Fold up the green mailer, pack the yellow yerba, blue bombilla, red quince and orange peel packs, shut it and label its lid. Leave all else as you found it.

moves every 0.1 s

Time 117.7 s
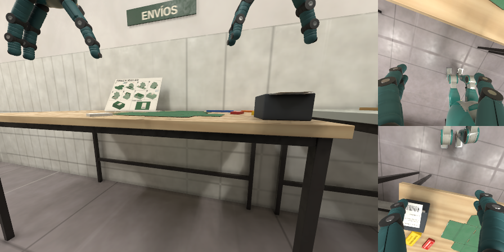C509 R541467318501600500400501498126t500425646i512574647m488574647e606429290 L433471321500600500600500502126t500575645i512426647m488426647e380435274 E499509

hold
R500498500 L500498500
R500494499e500502504 L500495500e500501503
R500490499e499501507 L500490499e499499504
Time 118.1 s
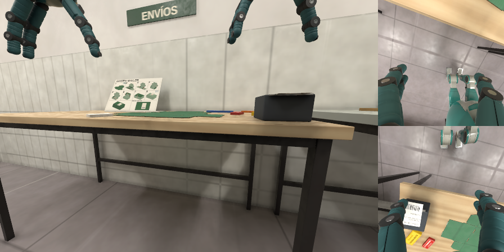C509 R541466317500600500400500498126t500425646i512574647m488574647e606431290 L433471321500600500600500502126t500575645i512426647m488426647e380436274 E499509

R500486500e499496506 L500485499e500494503
R500481500e498491504 L500481500e501489503
R500477500e497489504 L500477500e502487503
R500473500501500500500e496488504 L500473500501500500500e502486503
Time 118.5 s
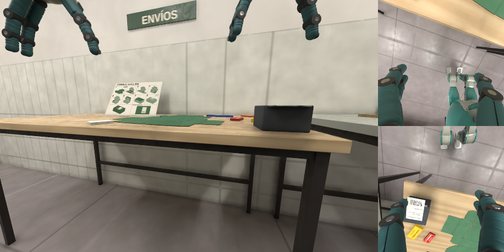C509 R541465317500600500400500498126t500425646i512574647m488574647e605435292 L432469321500600500600500502126t500575645i512426647m488426647e380440275 E499509

R500476500e497486503 L500476500e502485502
R500478500e497484501 L500478500e502483501
R500479500e497484501 L500479500e502484501
R500481500e498485501 L500481500e502484501
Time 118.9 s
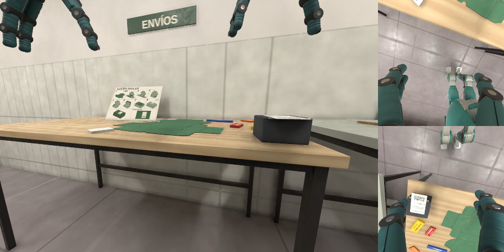C509 R541463316500600501400500498126t500425646i512574647m488574647e604438292 L433468320500600501600500502126t500575645i512426647m488426647e381441276 E499509

R500480500e498484500 L500480500e502483500
R500480500e498484500 L500480500e502484501
R500479499e498483500 L500479500e502483501
R499478499e498481499 L500477500e502480499
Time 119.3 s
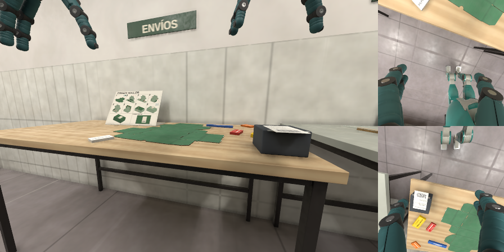C509 R541463315500600501400500498126t500425646i512574647m488574647e603439291 L433467319500600501600500502126t500575645i512426647m488426647e382443275 E499509

R500478500e498481499 L500478499e502481499
R500479500e498482498 L500479499e501481499
R500479500e499481497 L500480500e501480498
R500479499501500500500e499480497 L500479500501500500500e501479497
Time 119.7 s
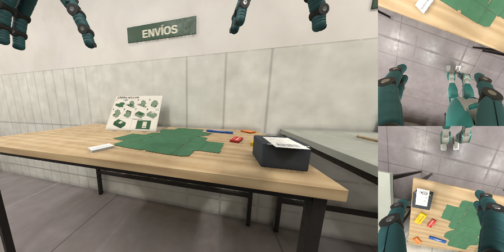C509 R541463314501600501400501498126t500425646i512574647m488574647e602441289 L433468318500600501600500502126t500575645i512426647m488426647e383444273 E499509

R500477499e498479496 L501476499e502478497
R500479499e498480496 L500478499e502479497
R500478500e497479495 L500478500e503478497
R500478500e497478494 L500479500e503478496
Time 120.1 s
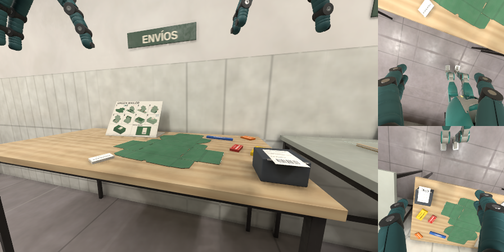C509 R541464312500600502400500498126t500425646i512574647m488574647e601443286 L433469316500600502600500502126t500575645i512426647m488426647e384446270 E499509

R500479500e497479493 L500480500e503478494
R500482500e498483493 L500482500e503480495
R500484500e497484493 L500483500e504483495
R500483500e496481490 L500483500e505481493
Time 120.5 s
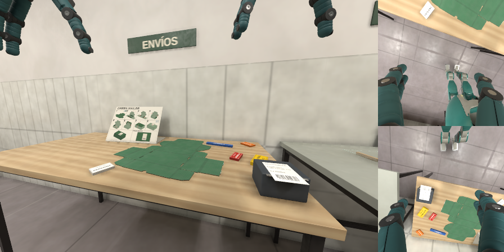C509 R541468311500600502400500498126t500425646i512574647m488574647e600446282 L433472315500600502600500502126t500575645i512426647m488426647e385448267 E499509

R500488501e496481488 L500489501e506481491
R500494502499500500500e496488491 L500495502499500500500e505488494
R500500503e497496496 L500500502498500500500e504498500
R500505503499500500500 L500504503e502505503
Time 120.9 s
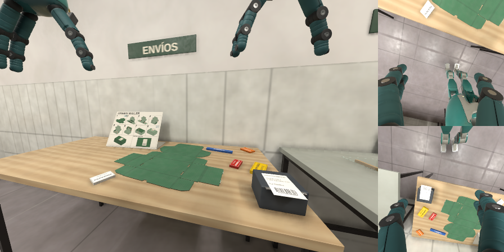C509 R541475312501600500400501498126t500425646i512574647m488574647e598449278 L433479315500600499600500502126t500575645i512426647m488426647e388452265 E499509

L500500502
R500497499500500500500
hold
hold
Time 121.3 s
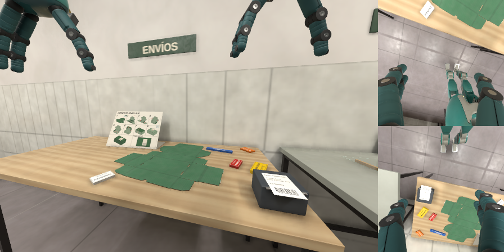C509 R541474311500600500400500498126t500425646i512574647m488574647e598449278 L433479315500600500600500502126t500575645i512426647m488426647e388452265 E499509

E493503
E471514
E439528
E408543
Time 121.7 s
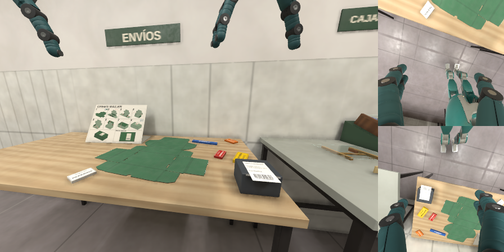C513 R528473317501600500401501483126t500425646i512574647m488574647e589448292 L420477304500600500598500518126t500575645i512426647m488426647e384451247 E490513

E391551
R500499500 E393550
E414540
E447524
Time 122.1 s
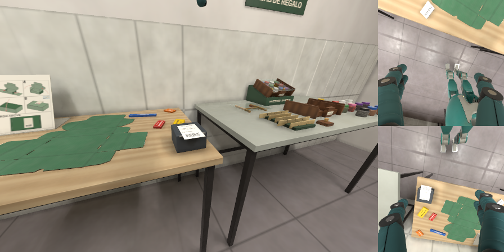C525 R488468320500600500418501443126t500425646i512574647m488574647e554443324 L396473263500600500582500557126t500575645i512426647m488426647e386446196 E465525

hold
hold
hold
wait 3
E502500
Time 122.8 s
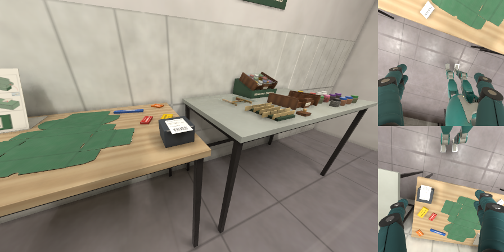C526 R483468319500600500421501439126t500425646i512574647m488574647e549443326 L394472257500600500579500562126t500575645i512426647m488426647e388446190 E462526

E517500
E543500
E576500
E607500
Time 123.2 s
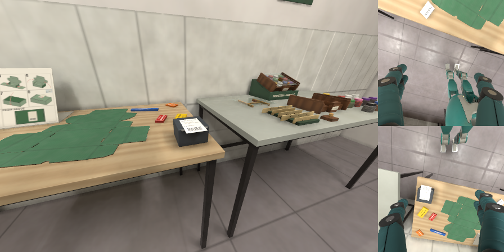C526 R497468321500600500413501451126t500425646i512574647m488574647e563442318 L400472273500600500587500549126t500575645i512426647m488426647e384446208 E471526

E631500
E647500
E653500
E648500
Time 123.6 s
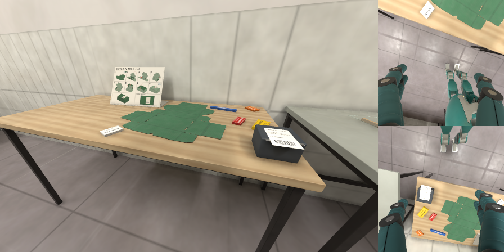C526 R550468306500600500400500509126t500425646i512574647m488574647e603442267 L443472322500600500600500491126t500575645i512426647m488426647e393446277 E505526

E632500
E607500
E575500
hold
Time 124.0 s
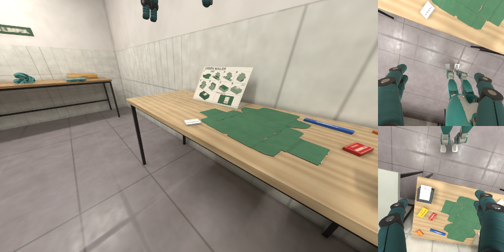C526 R582468272500600500418501557126t500425646i512574647m488574647e609442212 L496472338500600500583500444126t500575645i512426647m488426647e430446323 E534526

hold
hold
hold
hold
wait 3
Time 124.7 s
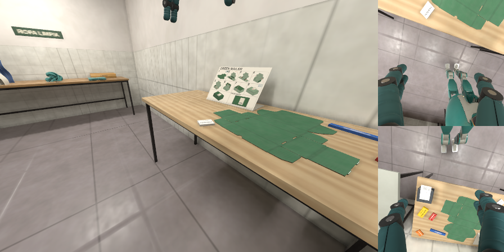C526 R584468267500600500421501562126t500425646i512574647m488574647e607442205 L503472338500600500579500439126t500575645i512426647m488426647e436446328 E538526

B502503498
B506506496
B510510494
B513513492
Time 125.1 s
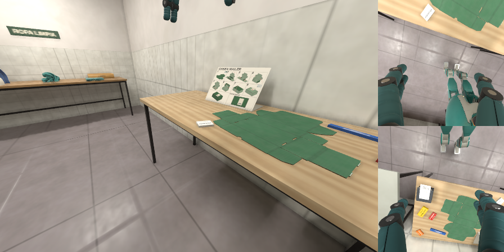C526 R584468267500600500421500562126t500425646i512574647m488574647e607442204 L503472338500600500579500439126t500575645i512426647m488426647e436446327 E538526

B516516490
B519519488
B522522486
B525525484
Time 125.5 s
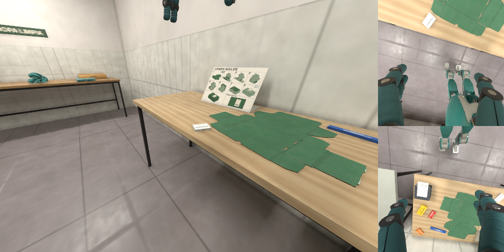C526 R584468267500600500421500562126t500425646i512574647m488574647e608443204 L503472338500600500579500439126t500575645i512426647m488426647e436446326 E538526

B528528483
B530530481
B532532480
B534533479
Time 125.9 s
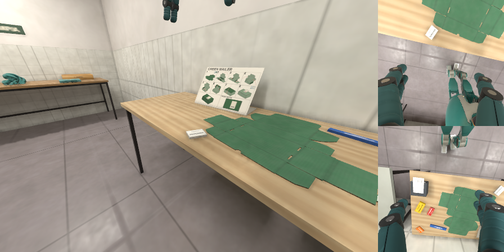C526 R584468267500600500421500562126t500425646i512574647m488574647e608443203 L503472338500600500579500439126t500575645i512426647m488426647e436446325 E538526

B536535478
B537536477
B538537476
B538537476
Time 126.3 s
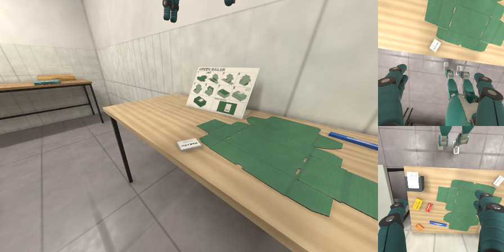C526 R584468267500600500421500562126t500425646i512574647m488574647e608442203 L503472338500600500579500439126t500575645i512426647m488426647e436446324 E538526

B538538476
B538538476
B538538476
B538537476
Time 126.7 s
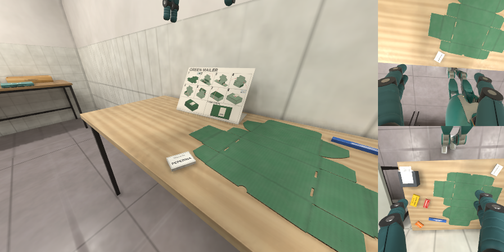C526 R584467267500600500421500562126t500425646i512574647m488574647e607442205 L503472338500600500579500439126t500575645i512426647m488426647e437446328 E538526

B537536477
B535534478
B533532479
B531531480
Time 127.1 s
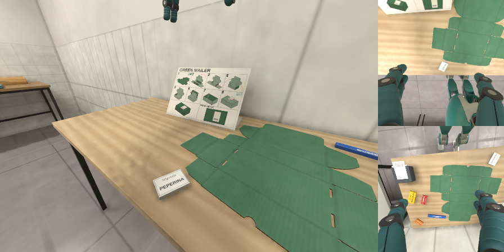C526 R584468267500600500421501562126t500425646i512574647m488574647e608442203 L503472338500600500579500439126t500575645i512426647m488426647e436446325 E538526

B529529482
B527527483
B524524485
B521521487
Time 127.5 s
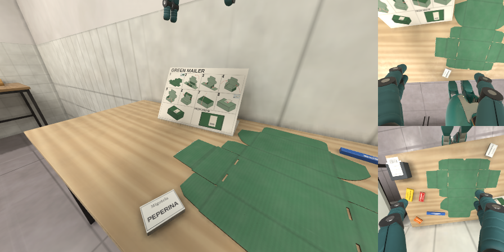C526 R584468267500600500421501562126t500425646i512574647m488574647e608442204 L503472338500600500579500439126t500575645i512426647m488426647e436446326 E538526

B518518489
B515515490
B512512492
B508509495
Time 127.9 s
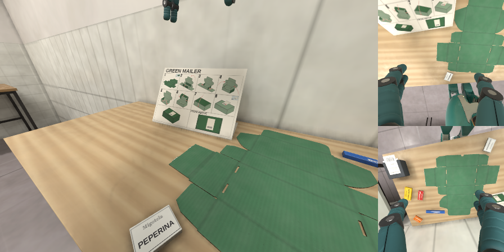C526 R584468267500600500421501562126t500425646i512574647m488574647e607442204 L503472338500600500579500439126t500575645i512426647m488426647e436446327 E538526

B505505497
hold
hold
hold
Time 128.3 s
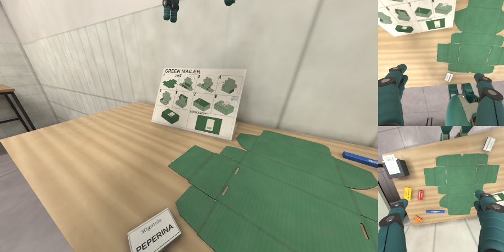C526 R584468267500600500421500562126t500425646i512574647m488574647e607442205 L503472338500600500579500439126t500575645i512426647m488426647e436446328 E538526

hold
hold
E496501
E476505
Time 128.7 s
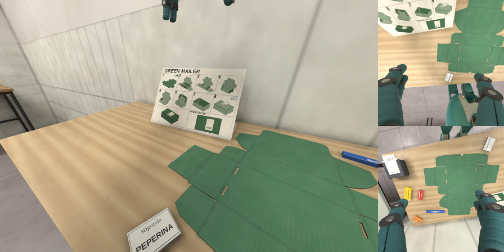C526 R584468268500600500421501561126t500425646i512574647m488574647e607442206 L502472338500600500580500439126t500575645i512426647m488426647e435446327 E537526

E445510
E412516
E391520
E388521
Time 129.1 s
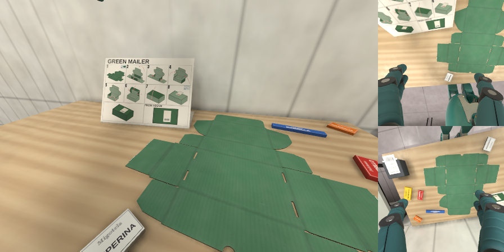C530 R564466296500600500404501528126t500425646i512574647m488574647e608441246 L462471332500600500596500472126t500575645i512426647m488426647e404444297 E516530

E404518
E436512
hold
hold
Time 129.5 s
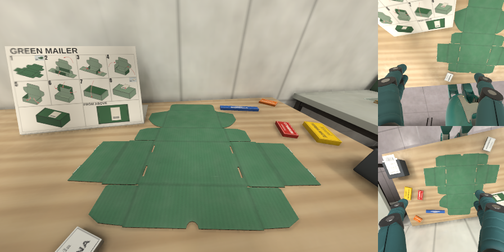C533 R543465311501600500400501501126t500425646i512574647m488574647e599440276 L435470318500600500600500499126t500575645i512426647m488426647e389443269 E500533

hold
hold
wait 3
L501501500
L504503500499501498500
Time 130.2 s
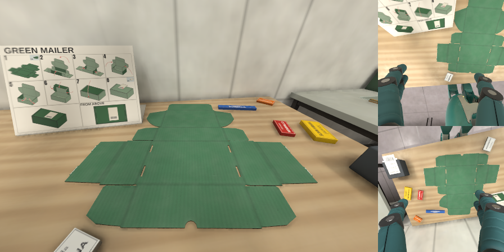C533 R543465311501600500400501500126t500425646i512574647m488574647e599440276 L435470317500600500600500500126t500575645i512426647m488426647e389443268 E500533

L508506500498502496500
L513509499498503494500
L519511498497504491500e500505502
L523514497496505489500e500506502
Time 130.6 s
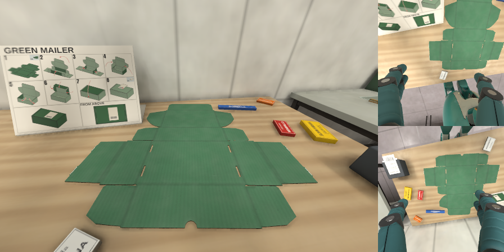C533 R543465311501600500400501500126t500425646i512574647m488574647e599440276 L442474317511599496599489495126t500575645i512426647m488426647e389445269 E500533

L527516496495506487500e500510503
L532517495494506484500e501513504
L537518493493505481500e500515504
L540516492492504479500e500517504
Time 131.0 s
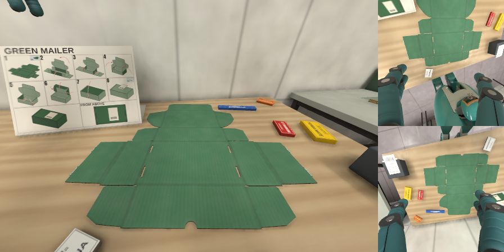C533 R543465311500600500400500500126t500425646i512574647m488574647e599440276 L457482314534593484593464489126t500575645i512426647m488426647e389450270 E500533

L542515490491503477500e500520505
L544510490490502474500e500520504
L546507490489500473500e500522503
L545502492488497472500e500525502
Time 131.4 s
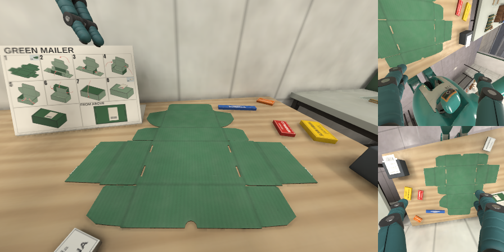C533 R543465311501600500400501500126t500425646i512574647m488574647e599440276 L478485309565570471572431496126t500575645i512426647m488426647e390459273 E500533

L543499495486493470500e499527501
L541496500484490470500e499529500
L536494507482487471500e500530499
L530493514480483471500e500531497
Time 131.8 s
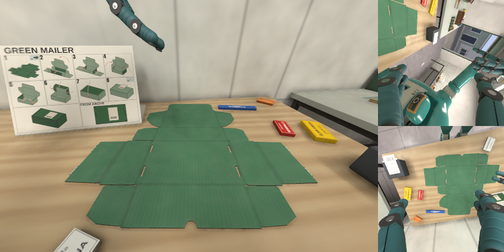C533 R543465311501600500400501500126t500425646i512574647m488574647e599440276 L494483309590533470540411520126t500575645i512426647m488426647e390471273 E500533

L523498522478479473500e499532495
L517506530476476477500e499534494
L510516536474474481500e500534493
L503528539471473485500e500533490
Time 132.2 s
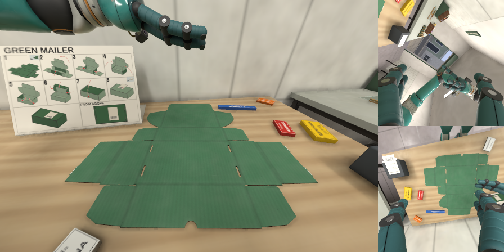C533 R543465311501600500400501500126t500425646i512574647m488574647e599440276 L502485325599490505489422562126t500575645i512426647m488426647e390485271 E500533

L497542537469473490500e500532488
L494554532469474495500e500530488
L493561527470476501500e501525490
L496557522474479507500e504517495
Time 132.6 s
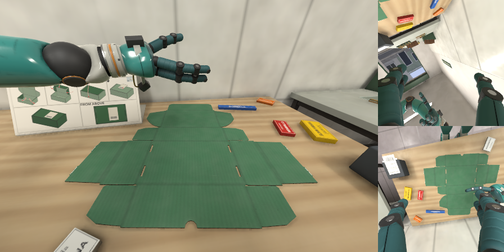C533 R543465311501600500400501500126t500425646i512574647m488574647e599440276 L500508340589498545459456580126t500575645i512426647m488426647e391497267 E500533

L500546519481483513500
L504533517487487518500
L504521516491490521500e512493514
L504513513493493522500e514489516
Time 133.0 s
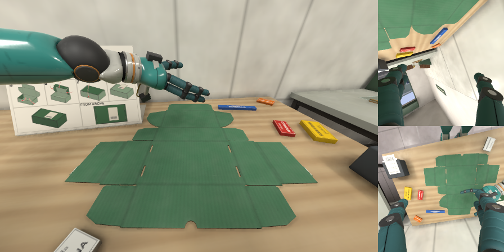C533 R543465311501600500400501500126t500425646i512574647m488574647e599440276 L501522347576529558456459579126t500575645i512426647m488426647e395497270 E500533

L503511508494496523500e515487516
L501508504495498523500e515485516
L499509499494499523500e515486515
L497508495493500523500e515486514
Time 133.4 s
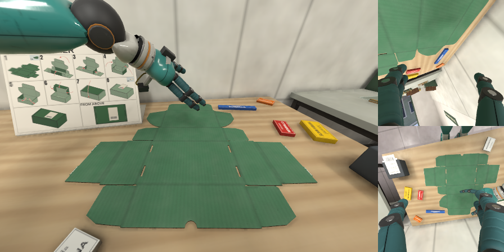C533 R543465311501600500400501500126t500425646i512574647m488574647e599440276 L500527348559558556469452582126t500575645i512426647m488426647e401492276 E500533

L496504491493502523500e515485513
L493504488492503522500e514485512
L490504486491503521500e513486511
L487503486491503520500e511487509
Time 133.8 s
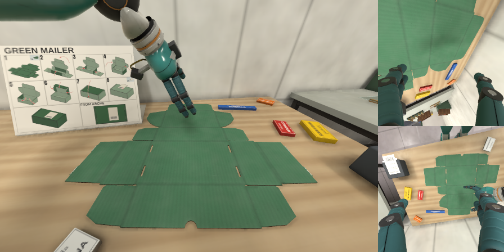C533 R543465311501600500400501500126t500425646i512574647m488574647e599440276 L496529343539580546488455589126t500575645i512426647m488426647e407486281 E500533

L483503485489502518500e509488507
L480503483487501516500e507489505
L478502483487500515500e505490504
L477501483486500513500e503491503
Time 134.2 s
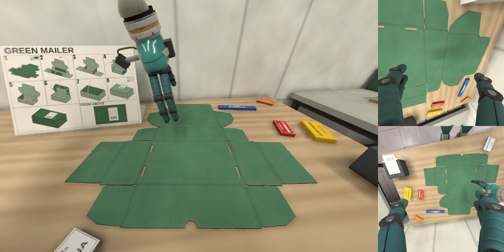C533 R543465311501600500400501500126t500425646i512574647m488574647e599440276 L487531335519594529498471596126t500575645i512426647m488426647e409481283 E500533

L478501483486500511500
L479500484487499510500
L481498484488499508500
L484497486489500507500
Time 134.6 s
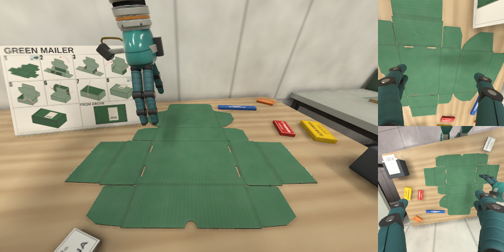C533 R543465311500600500400500500126t500425646i512574647m488574647e599440276 L478531327506599511500489599126t500575645i512426647m488426647e410478284 E500533

L487497489491500506500
L490497491493500504500
L492498493494500503500
L495499496
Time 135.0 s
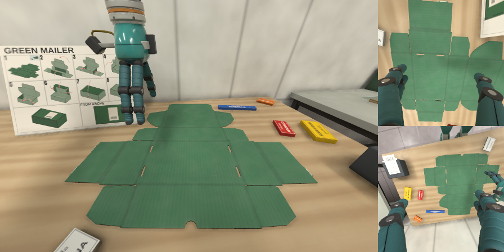C533 R543465311500600500400500500126t500425646i512574647m488574647e599440276 L474530324501600501500499600126t500575645i512426647m488426647e410476284 E500533

hold
hold
L500500500
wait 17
R499503499500498500500t500501500i500499500m500499500 Lt500499500i500501500m500501500
R494516494501489499500t500509500i500491500m500491500e504500498 L502505502499500500500t500491500i500509500m500509500
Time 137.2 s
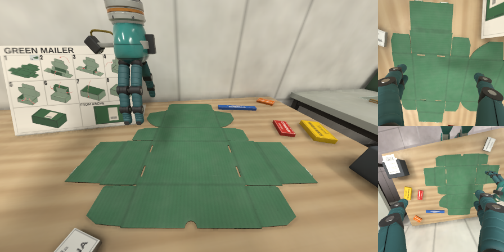C533 R542465311501600500400501499126t500425646i512573647m488573647e599440276 L473530323500600501500499600126t500575646i512426647m488426647e409476284 E500533

R489531488503479497500t500512500i500488500m500488500e507498495 L505511503t500488500i500512500m500512500
R486539485503475497500t500511500i500489500m500489500e506496494 L506514504t500489500i500511500m500511500
R484541483503475497500t500508499i500490499m500490499e503499497 L506512505t500492500i500511500m500511500
R483543483503476497500t500506500i500489500m500489500e500508503 L505513504t500494500i500511500m500511500
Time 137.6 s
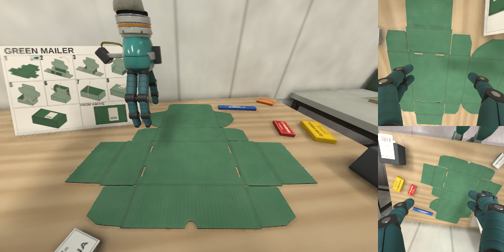C533 R537481305505600505406506466103t500439646i512559647m488559647e601439275 L476535325500600500500500600104t500561646i512440647m488440647e413479285 E500533

R483545483502477498500t500506500i500489500m500489500e498516508 L505514504t500494500i500511500m500511500
R484543483502479498500t500506500i500488500m500488500 L505513505t500494500i500504500m500504500
R484543483502480498500t500507500i500489496m500489496 L506513504t500493500i500504500m500504500
R484543483502480498500t500508500i500489491m500489491 L506512504t500497500i500500499m500500499
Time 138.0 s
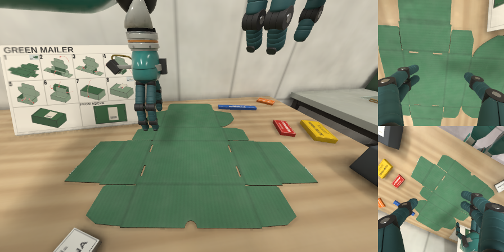C533 R530500298506599510423511437081t500446646i512545646m488545646e599447279 L478540327500600500500500600088t500554646i512449647m488449647e416481286 E500533

R484544482502480498500t500509500i500487485m500487485 L505513504t500495501i500508500m500508500
R485544483502481498500t500509496i500496493m500496493 L505513504t500500499i500502500m500502500
R485544483502481498500t500509492i500496493m500496493 L506513504t500499499i500502500m500502500
R486544483502481498500t500509489 L505513505500499501500t500486499i500510500m500510500
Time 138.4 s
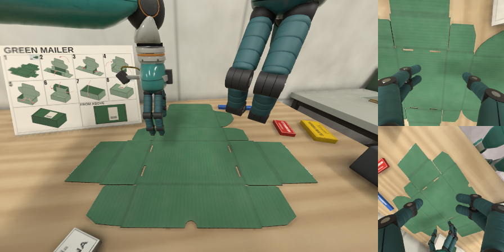C533 R523520291506599515445516418059t500458642i512534634m488534634e593457284 L480546329500600500500500600081t500551646i512453647m488453647e419484286 E500533

R487544483502481498500t500507491 L505513505t500498500i500499500m500499500
R488544483502482498500 L505513504500500500500i500497500m500497500
R488545483503482498500t500502495i500500499m500500499 L505513503
R489545483503481498500t500502498 L503514502
